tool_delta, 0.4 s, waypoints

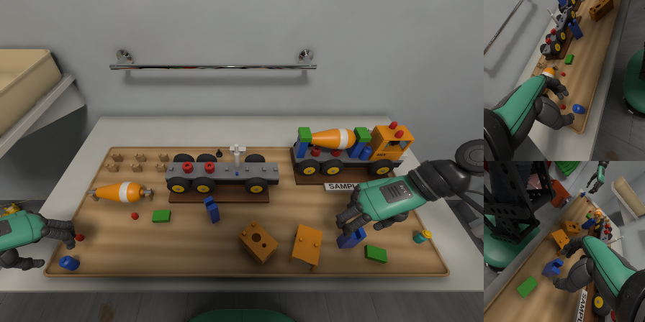R 256 443 184, 1 100 -1, -100 1 -8, 54, tips 15 12 124, 24 81 125, 6 81 126, -10 40 66, -21 39 59. L -389 463 140, 0 100 1, -69 0 -73, 40, tips 15 -19 124, 23 -74 125, 6 -74 125, -10 -40 66, -22 -39 59. Base. Head 0 43. Camera 1290, 0 77 64, 100 0 0

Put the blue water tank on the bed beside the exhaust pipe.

R500500500500500500501t500500500i500500500m500500500r500500500l500500500 L500506512499500501501t500500500i500500500m500500500r500500499l500500500 B500499500 E500500
